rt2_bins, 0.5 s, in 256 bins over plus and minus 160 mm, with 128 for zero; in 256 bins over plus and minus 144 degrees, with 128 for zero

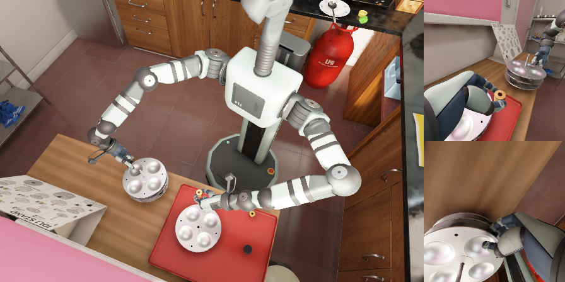R 581 -254 75, -5 88 -47, -23 -47 -86, 14, tips 13 23 104, 20 50 105, 5 50 104, -8 35 50. L 505 61 132, -20 -74 -64, -97 26 1, 9, tips 12 -24 104, 13 -54 105, 5 -38 53, -8 -36 47. Base. Camera 707 274 1049, -39 -30 -87, -62 78 0

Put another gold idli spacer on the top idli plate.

0 130 95 160 128 128 128 192 128 128 129 127 131 128 128 128 128 128 127 131 157 39 153 128 128 129 255 128 128 128 128 128 128 128 128 128 128 128 128 128 128 128
